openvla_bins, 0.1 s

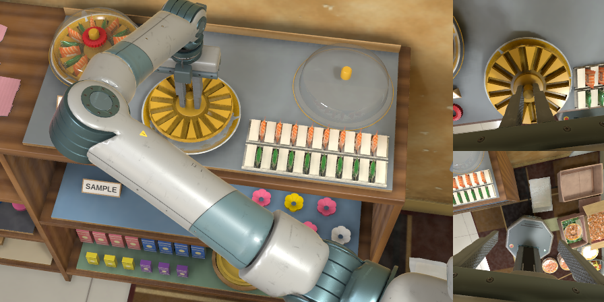R 439 48 1207, 1 51 86, 88 40 -25, 128. L -76 -106 1580, 1 51 86, 99 13 -9, 20. Base. Camera 2213, -1 -51 -86

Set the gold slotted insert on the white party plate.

128 128 128 128 128 128 255 128 130 131 128 128 128 30 128 128 128
